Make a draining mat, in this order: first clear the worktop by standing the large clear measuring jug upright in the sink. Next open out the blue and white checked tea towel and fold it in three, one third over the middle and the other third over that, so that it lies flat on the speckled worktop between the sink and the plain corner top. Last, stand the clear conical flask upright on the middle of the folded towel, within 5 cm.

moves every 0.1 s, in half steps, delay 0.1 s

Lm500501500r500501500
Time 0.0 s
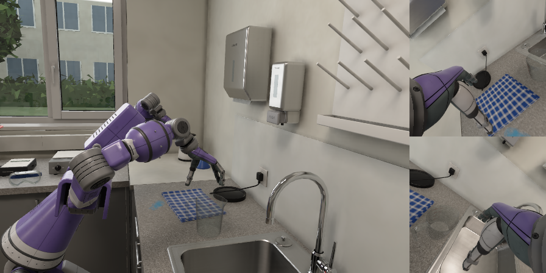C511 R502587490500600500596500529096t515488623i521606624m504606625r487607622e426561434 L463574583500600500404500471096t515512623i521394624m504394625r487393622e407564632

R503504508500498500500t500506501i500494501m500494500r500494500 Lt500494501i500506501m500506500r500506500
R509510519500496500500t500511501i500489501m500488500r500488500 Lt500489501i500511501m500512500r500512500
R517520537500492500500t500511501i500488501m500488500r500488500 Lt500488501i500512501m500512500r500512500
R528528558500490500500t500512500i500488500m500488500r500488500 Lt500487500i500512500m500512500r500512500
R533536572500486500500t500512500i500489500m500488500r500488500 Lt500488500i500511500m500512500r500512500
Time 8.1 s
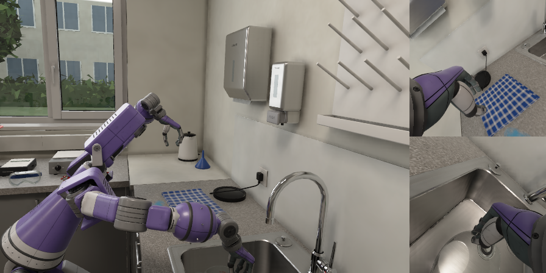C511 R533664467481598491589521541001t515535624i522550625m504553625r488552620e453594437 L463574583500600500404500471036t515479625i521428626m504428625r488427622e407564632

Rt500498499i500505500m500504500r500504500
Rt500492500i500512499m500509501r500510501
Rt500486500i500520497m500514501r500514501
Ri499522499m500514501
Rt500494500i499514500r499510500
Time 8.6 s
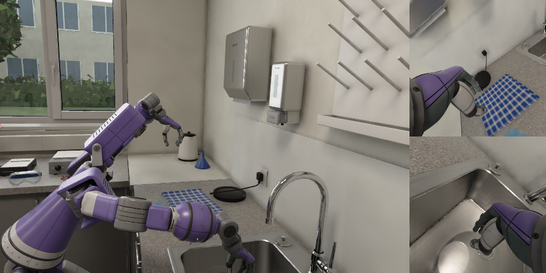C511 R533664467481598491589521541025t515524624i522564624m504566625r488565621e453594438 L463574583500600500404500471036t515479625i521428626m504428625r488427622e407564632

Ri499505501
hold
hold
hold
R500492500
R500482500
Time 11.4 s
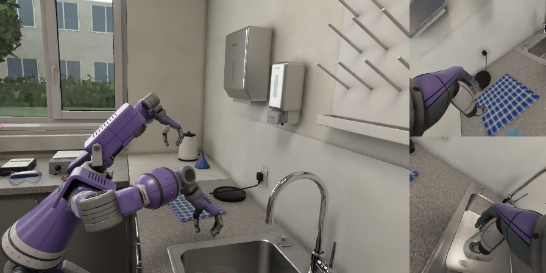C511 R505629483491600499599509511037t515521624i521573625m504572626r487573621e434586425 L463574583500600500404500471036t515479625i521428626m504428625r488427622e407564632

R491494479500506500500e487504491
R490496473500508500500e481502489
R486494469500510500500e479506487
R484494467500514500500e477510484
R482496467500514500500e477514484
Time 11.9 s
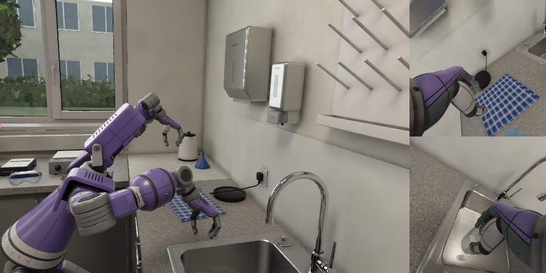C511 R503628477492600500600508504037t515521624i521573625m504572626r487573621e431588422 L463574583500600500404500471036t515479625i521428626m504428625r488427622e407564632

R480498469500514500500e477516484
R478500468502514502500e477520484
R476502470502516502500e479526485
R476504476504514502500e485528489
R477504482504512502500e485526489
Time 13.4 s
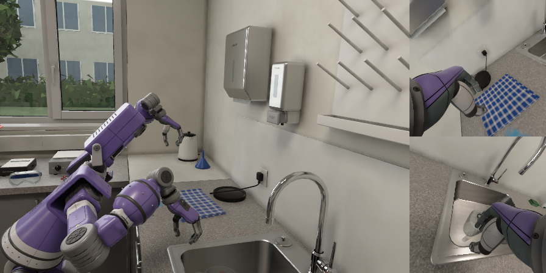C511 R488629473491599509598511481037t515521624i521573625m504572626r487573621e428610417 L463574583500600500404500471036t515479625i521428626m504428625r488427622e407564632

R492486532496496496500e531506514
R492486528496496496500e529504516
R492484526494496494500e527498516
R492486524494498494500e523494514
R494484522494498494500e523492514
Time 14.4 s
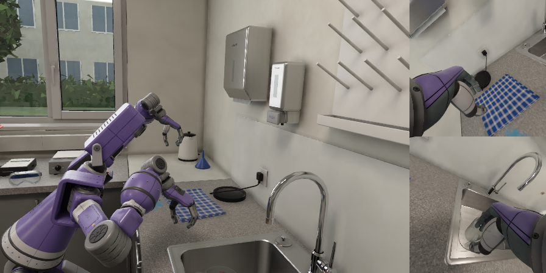C511 R485623484499600501599501485037t515521624i521573625m504572626r487573621e440609424 L463574583500600500404500471036t515479625i521428626m504428625r488427622e407564632

R500498502e500492500
Re496494496
hold
hold
hold
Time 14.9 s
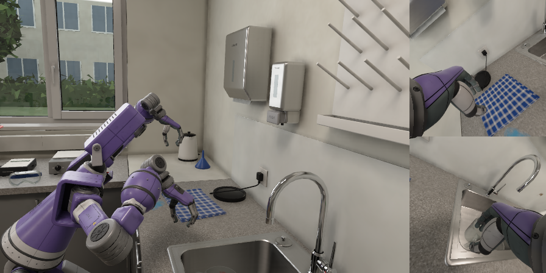C511 R485622485500600500599500485037t515521624i521573625m504572626r487573621e440609424 L463574583500600500404500471036t515479625i521428626m504428625r488427622e407564632

Le508506499
Le518514497
Le524520498
L502506498500496500500
L505516492500492500500
L507530482500484500500
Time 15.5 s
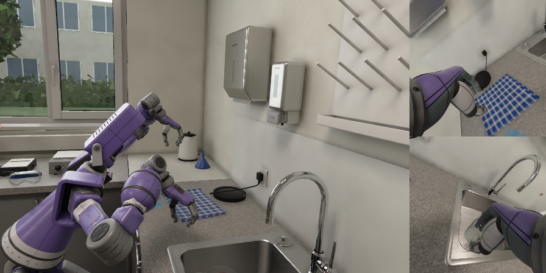C511 R485622485500600500599500485037t515521624i521573625m504572626r487573621e440609424 L463574583500600500405500470036t515479625i521428626m504428625r488427622e411567631

L512544475500476500500
L516554469500470500500
L516558465500466500500e526498470
L517562463500464500500e529496464
L516560465500466500500e527492462
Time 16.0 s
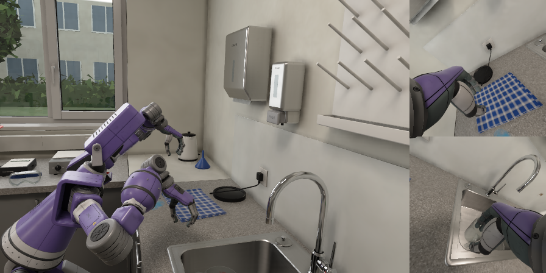C511 R485622485500600500599500485037t515521624i521573625m504572626r487573621e440609424 L467586576500600500413500450036t515479625i521428626m504428625r488427622e416568627

L518562465500466500500e529494460
L518562465500464500500e525488454
L516560465500464500500e523490452
L516560465500464500500e526494448
L516562465500466500500e526494446
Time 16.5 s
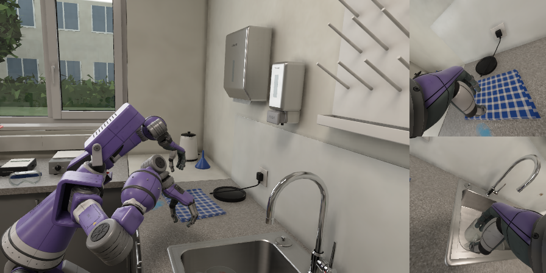C511 R485622485500600500599500485037t515521624i521573625m504572626r487573621e440609424 L471602567500600500433500425036t515479625i521428626m504428625r488428622e423566616

L518562465500466500500e528500444
L516558467500466500500e532512446
L516558467500468500500e534522448
L514546473500474500500e525518458
L509532481500482500500e514508467
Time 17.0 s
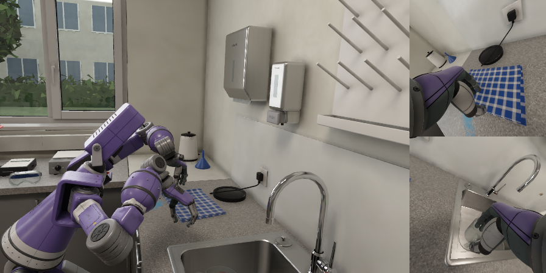C511 R485622485500600500599500485037t515521624i521573625m504572626r487573621e440609424 L475617558500600500459500409036t515479625i521428626m504428625r488428622e431567601

L505518490500490498500e505500482
L502506496500496498500
hold
hold
L500502500500498500500
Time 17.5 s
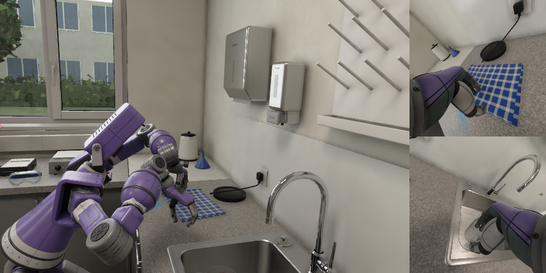C511 R485622485500600500599500485037t515521624i521573625m504572626r487573621e440609424 L477622555500600500468501405036t515479625i521428626m504428625r488428622e433568596

L500514498500492500500
L502530494500482500500
R500500500 L505544490500474500500e514514469
L505550488502468500500e520528467
L505554486502466500500e528548470
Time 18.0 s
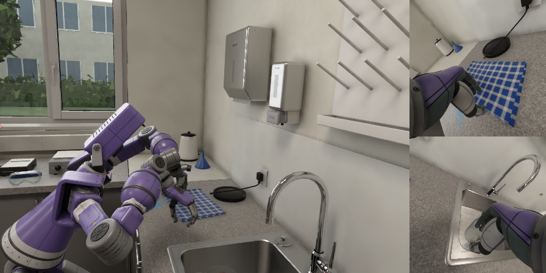C511 R485622485500600500599500485037t515521624i521573625m504572626r487573621e440609424 L477627554500600500479500402036t515479625i521428626m504428625r488428622e435571593

L507556488502466500500e530558474
L507556488502468500500
L505552490502472498500
L500548494500482498500
L500540498
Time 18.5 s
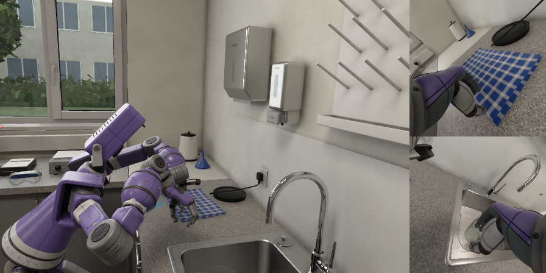C511 R485622485500600500599500485037t515521624i521573625m504572626r487573621e440609425 L479641551500600502508502400036t515479625i521428626m504428625r488428622e441583586

L500526500
L500514500e506516500
L500508500e504512502
Le502506502
hold
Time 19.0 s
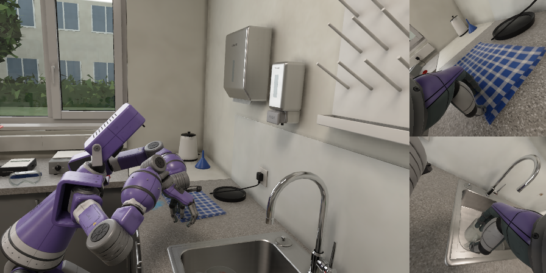C511 R485622485500600500599500485037t515521624i521573625m504572626r487573621e440609424 L479648551500600502511502401036t515479625i521428626m504428625r488428622e443587586

hold
L500502500
L500504500
L500504500
hold
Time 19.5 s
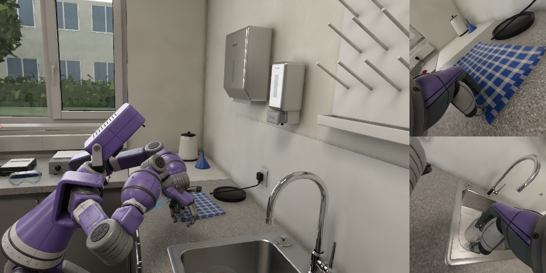C511 R485622485500600500599500485037t515521624i521573625m504572626r487573621e440609424 L479648551500600502511502401036t515479624i521428626m504428625r488428622e443588586

hold
L500506500
L500508500
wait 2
L500506500t500495500i500506500m500505500r500505500
L500504500
Lt500495500i500506500m500505500r500505500
Lt500495500i500506500m500505500r500505500
Lt500495500i500506500m500505500r500505500
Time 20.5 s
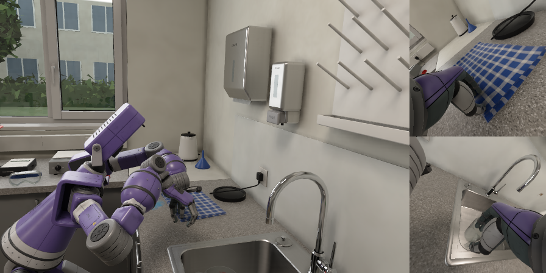C511 R485622485500600500599500485037t515521624i521573625m504572626r487573621e440609424 L479648551500600502511502401028t515475624i521434626m504432625r488432622e443588586

Lt500495500i500507500m500505500r500505500
Lt501494500i500507500m500505500r500505500
Lt501494500i500507500m500505500r500505500
Lt501493499i500508499m500505499r500505500
Lt500492499i500508499m500506500r500505500
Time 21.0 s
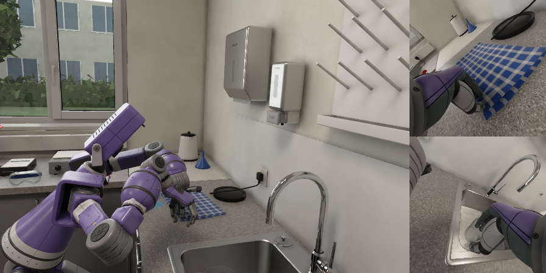C511 R485622485500600500599500485037t515521624i521573625m504572626r487573621e440609424 L479648551500600502511502401016t515471625i521443626m504438626r488441622e443588586

Li500507499m500506500r500505500
Lt500493500i500507498m500505500r500505500
Lt500494500m500506500r500506500
Lt500493500m500506500r500506500
Lt501498499m500506499
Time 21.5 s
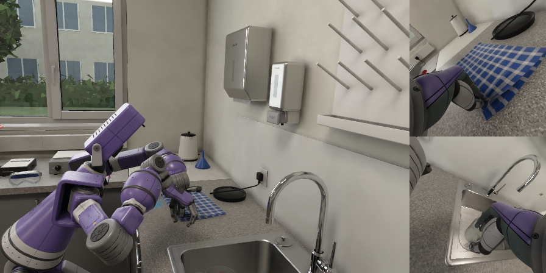C511 R485622485500600500599500485037t515521624i521573625m504572626r487573621e440609424 L479648551500600502511502401002t514465625i522451625m504445626r488449622e443588586

Lt501494499i499502500m500502499
Lt501485496i499507498m500504498
Lt502477492i498511495m501506497
Lt503473489i498514494m501507496
L500504500
L500498502
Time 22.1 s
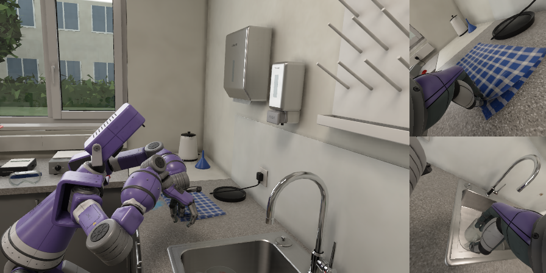C511 R485622485500600500599500485037t515521624i521573625m504572626r487573621e440609424 L479648551500600502511502401000t514462625i520449626m504448625r488453622e443588586

L500492504500504502500
L501480508498506502500
L503470512498508500500
L503464514498512500500
L505462516498516500500
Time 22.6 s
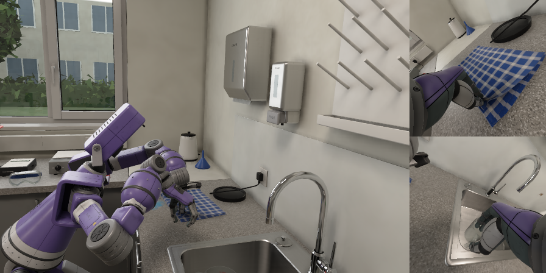C511 R485622485500600500599500485037t515521624i521573625m504572626r487573621e440609424 L479644553500600501506501400000t514462625i520449626m504449625r488453622e442586588

L508460523498520500500
L510462531500524500500e480460531
L512462535500528500500e474450530
L514464535500530500500e474458534
L514466535500530500500
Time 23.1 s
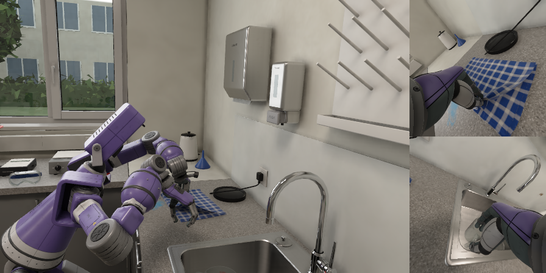C511 R485622485500600500599500485037t515521624i521573625m504572626r487573621e440609424 L482634560500600500485500401000t514462625i520449626m504449625r488453622e438577595

L514468533500528500500
L510474525500520500500
L507484517500514500500
L503492508
hold
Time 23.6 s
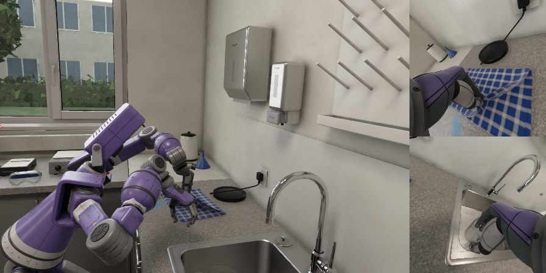C511 R485622485500600500599500485037t515521624i521573625m504572626r487573621e440609424 L484628566500600500467500406000t514462625i520449626m504449625r488453622e433572603

hold
R500500502 L500500500
R497502510500504500500 L501498508500502500500
R495504520500510500500e523494518 L503494520500506500500
R493508538500518502500e536480527 L507486537500510500500
R490510553500526500500e543454539 L509480551500514500500e490496521
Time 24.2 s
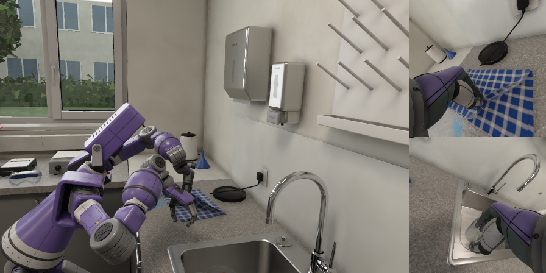C511 R484622487500600500598500482037t515521624i521573625m504572626r487573621e443609426 L484627568500600500465500406000t514462625i520449626m504449625r488453622e432572606

R488510561500532500500e543430547 L510476561500516500500e470492552
R486510561500534500500e540418555 L510476565500518498500e468494556
R485510565500532500500e540418565 L512474565500518498500e466494554
R487514567500532500500e541430573 L512480561500518500500
R493516570500530500500e540438585 L512480557500518500500
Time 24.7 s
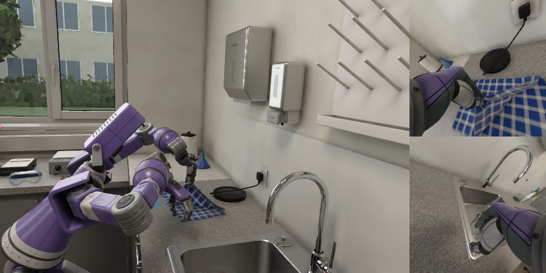C511 R481625502500600500590500456037t515521624i521573625m504572626r487573621e454592439 L487621583500600500452500412000t514462625i520449626m504449625r488453622e425571618

R495516576500528500500e536440591 L512482555500518500500
R496516580500524500500e529444598 L512486553500518500500
R498516582500524500500e521446602 L513490551500520500500
R500518584502522500500e521466604 L513490551500520498500
R498518584502522500500e515474603 L513490551500520498500
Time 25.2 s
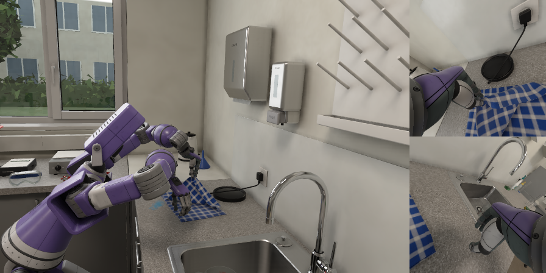C511 R480629521500600499577500436037t515521624i521573625m504572626r487573621e462576464 L490617597500600500438500422000t514462625i520449626m504449625r488453622e418572628

R498516582500522500500e507474603 L513488547500518500500
R499514574500520500500e504484592 L511490543500518500500e484520527
R500510556502514500500e503498566 L508492533500514500500e490522521
R500508536502510500500 L504496522500508500500e495520516
R501504516 L503496510
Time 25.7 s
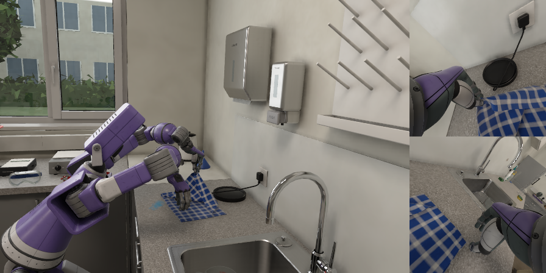C511 R480633541500600500564500423037t515521624i521573625m504572626r487573621e464572488 L493614609500600500426500433000t514462625i520449626m504449625r488453622e413576636

R500502506
R500500500500500500500
hold
R500500500
hold
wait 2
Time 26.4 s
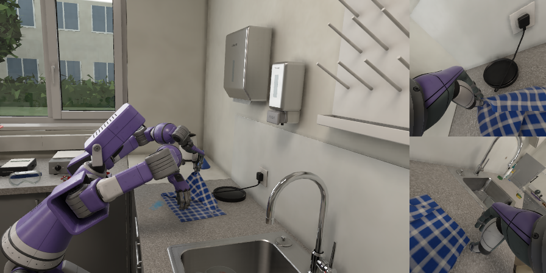C511 R480634543500600500562500422037t515521624i521573625m504572626r487573621e465572490 L494614610500600500425500434000t514462625i520449626m504449625r488453622e413577636

R499516512500502500500e497494518
R498536526498504498500e495494540
R498550534496504498500e498506554
R498556534498504498500 L500502502
R499550520 L500500500500502500500
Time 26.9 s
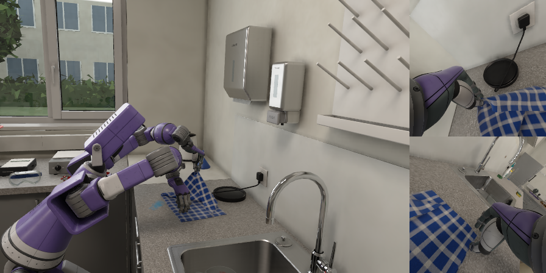C511 R479641548501600498560498420037t515521624i521573625m504572626r487573621e464572497 L494614610500600500425500434000t514462625i520449626m504449625r488453622e413577636

R501538508
R500524500500500500500
R500514500
R500506500
hold
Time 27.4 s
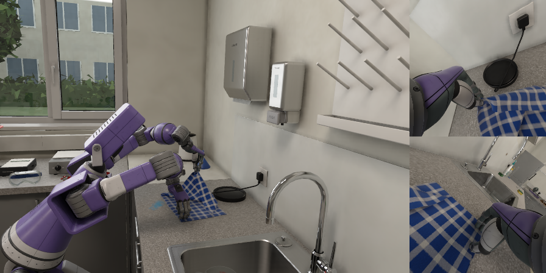C511 R479649550501600498559498420036t515521624i521573625m504572625r487573621e466577502 L494614610500600500425500434000t514462625i520449626m504449625r488453622e413577637

Rt500501501m500501500
hold
Rt500502501i500499501m500497500r500498500
Rt500506500i500496501m500495500r500496500
Rm500495500r500496500
Rt500507500i500494500m500495500r500496500
Rt500506500i500493500m500495500r500496500
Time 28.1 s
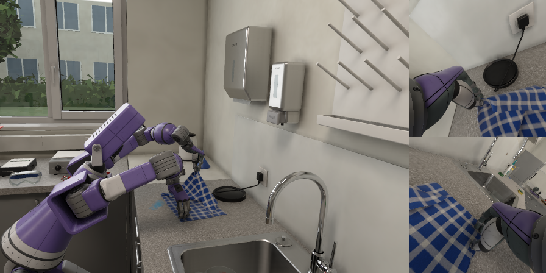C511 R479649550501600499559498420029t514525625i521569626m504567625r487569621e466577501 L494614610500600500425500434000t514462625i520449626m504449625r488453622e413577637

Rt501506500i500493500m500495500r500496500
Rt501507499i500493499m500495500r500496500
Rt500507499i500492499m500495500r500496500
Rt500507500m500495500r500496500
Rt500506500i500495500m500495500r500496500
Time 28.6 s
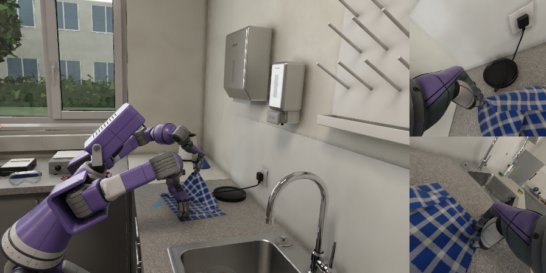C511 R479649550501600499559498420013t515531625i521559626m504560625r487562621e466577501 L494614610500600500425500434000t514462625i520449626m504449625r488453622e413577637

Rt500502499i500494500m500495500r500496500
Rt500501499i500494500m500494500r500496500
Ri500493499m500494499r500496500
Ri500492498m500494499r500496500
Ri500493498m500494499r500496500
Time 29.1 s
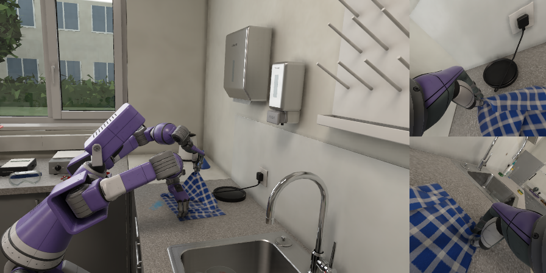C511 R480648550501600499559498419007t515530625i521553626m504553626r487556621e466577502 L494614610500600500425500434000t514462625i520449626m504449625r488453622e413577637

Rm500495500r500496500
Rt500510498m500499499r500493500
Rt501519495i499492497m500497498
Rt502526491i498488495m500495496
Rt502526490i498487494m501493496
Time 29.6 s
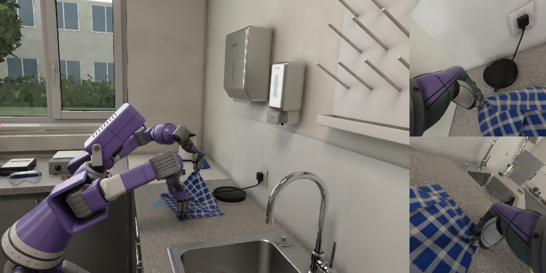C511 R479648550501600499559498419003t515532625i521550625m504550626r487548621e466577501 L494614610500600500425500434000t514462625i520449626m504449625r488453622e413577637

Rt502525491
Ri500486494m501493497
hold
hold
Rt502525491i494488495
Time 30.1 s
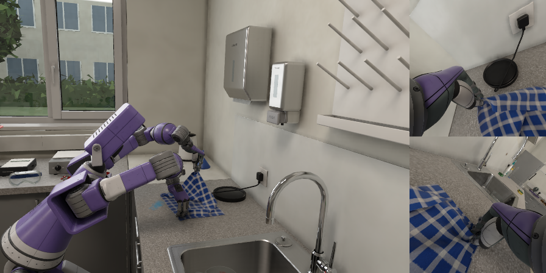C511 R479648550501600499559498419002t516533625i526548625m504551626r487547621e466577502 L493614610500600500425500434000t514462625i520449626m504449625r488453622e413577637

Rt502526491m500491496
Ri495487494
Ri499486494
Ri499485494
hold
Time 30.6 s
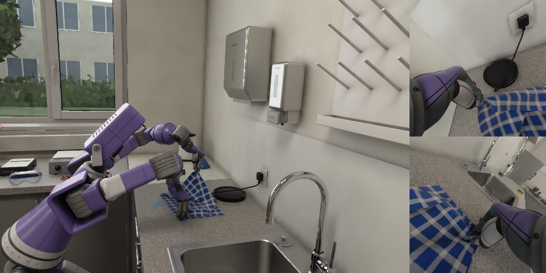C511 R479648550501600499559498419002t515534625i524550626m503551626r487547621e466577502 L494614610500600500425500434000t514462625i520449626m504449625r488453622e413577637

hold
Rt502527490i494489495m501491496
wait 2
R500502500
R500496500500498500500i495488494m502491495
R502484500500496502500
R502470500502494502500
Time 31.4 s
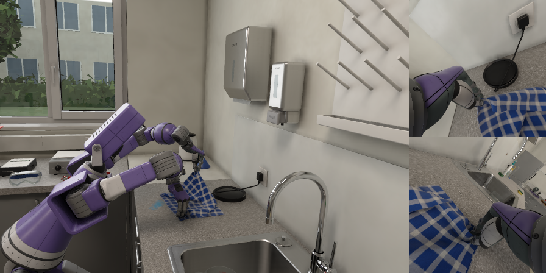C511 R479648550501600499560498420001t514533625i523547625m504550626r487547621e466577501 L494614610500600500425500434000t514462625i520449626m504449625r488453622e413577637

R506458498502490500500i498487494
R510452495500484500500
R517448493498478498500
R521444491498474498500e486468471
R521444489496472496500
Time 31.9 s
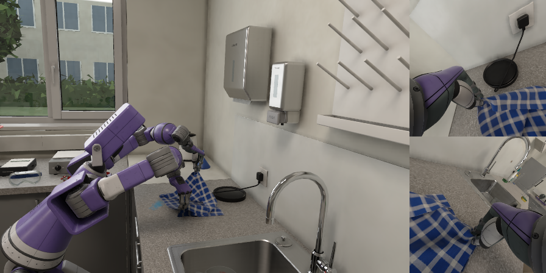C511 R482638550501600499568499427001t514532625i522547624m505550626r487547621e464572496 L494614610500600500425500434000t514462625i520449626m504449625r488453622e413577637

R521446489496472496500
R517458491496478498500
R512470495498484498500
R506484498
hold
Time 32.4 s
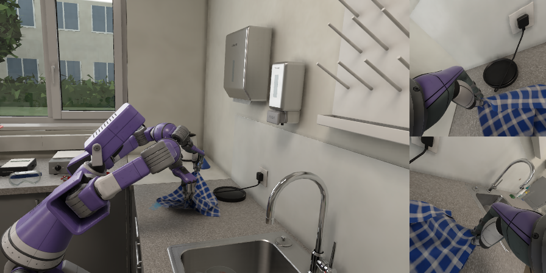C511 R487625547504600497582495444001t514532625i522547624m505550626r487547621e461566489 L494614610500600500425500434000t514462625i520449626m504449625r488453622e413577637

hold
hold
hold
hold
R495506490498502498500 L498500494
R490514477496504496500 L499500486
